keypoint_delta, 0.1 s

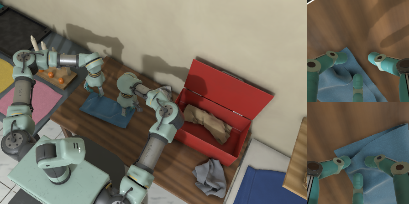R -15 1205 678, 0 100 0, -97 0 -26, 27, tips 0 -22 146, 19 11 146, -19 11 146. L -175 1204 784, 0 100 0, 42 0 91, 40, tips 0 28 147, 24 -14 146, -24 -14 147. Base. Camera 1232, 9 85 52, 99 -10 0

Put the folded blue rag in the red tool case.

R501474498512501503489501497t500494501i506503501m494503501 L498474499502499504499499495t500500500i501500500m500500500 B500500500
